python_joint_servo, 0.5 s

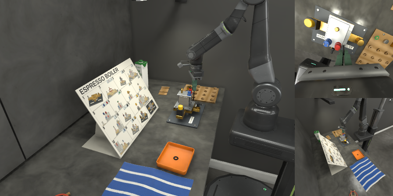R joints -2 23 109 0 49 -32, 419 -54 154, 0 0 -100, 55 -83 0, 4. Torso joints 480. Base. Camera 86 998 664, 47 -75 -46, -86 -51 -4
arm.servo_j([-0.033, 0.395, 1.896, -0.004, 0.853, -0.551])
arm.gripper.move(0.004)
torso.move(0.480)
base.move(0.000, 0.000, 0.000)

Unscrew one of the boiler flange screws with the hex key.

arm.servo_j([-0.029, 0.381, 1.886, 0.002, 0.878, -0.077])
arm.gripper.move(0.000)
